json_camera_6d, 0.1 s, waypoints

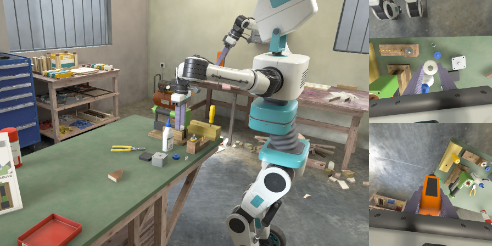R 198 -345 1721, -45 78 43, -32 31 -89, 42. L -23 12 1451, -6 93 35, -41 30 -86, 41. Base. Camera 1429, 5 -94 -35
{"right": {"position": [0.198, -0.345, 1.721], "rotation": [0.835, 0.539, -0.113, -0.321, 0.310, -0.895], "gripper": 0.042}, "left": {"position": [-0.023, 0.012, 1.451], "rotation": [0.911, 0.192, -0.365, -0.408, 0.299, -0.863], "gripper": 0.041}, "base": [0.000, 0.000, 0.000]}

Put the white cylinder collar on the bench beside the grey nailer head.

{"right": {"position": [0.199, -0.346, 1.720], "rotation": [0.833, 0.541, -0.120, -0.331, 0.312, -0.890], "gripper": 0.032}, "left": {"position": [-0.028, 0.057, 1.427], "rotation": [0.903, 0.195, -0.383, -0.426, 0.288, -0.858], "gripper": 0.029}, "base": [0.000, 0.000, 0.000]}
